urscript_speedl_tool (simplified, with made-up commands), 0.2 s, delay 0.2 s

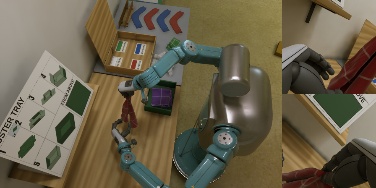R -67 884 528, 2 99 10, -97 0 26, 0, tips 14 44 123, 22 50 126, 2 48 126. L -88 1032 448, 36 36 86, 92 0 -39, 33, tips 16 -23 124, 21 -71 125, 4 -71 125. Base. Camera 1256, 0 85 52, 100 0 0

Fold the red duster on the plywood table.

right: speedl(in_tool([0.000, 0.000, 0.000, 0.00, 0.00, 0.00]), a=5)
right: rq_move(255)
right: set_thumb([0.000, 0.000, 0.000])
right: set_index([0.000, 0.000, 0.000])
right: set_middle([0.000, 0.000, 0.000])
left: speedl(in_tool([-0.060, 0.011, -0.014, 0.00, 0.10, 0.00]), a=5)
left: rq_move(168)
left: set_thumb([0.000, 0.000, 0.000])
left: set_index([0.000, 0.000, 0.000])
left: set_middle([0.000, 0.000, 0.000])
set_base([0.000, 0.000, 0.00])
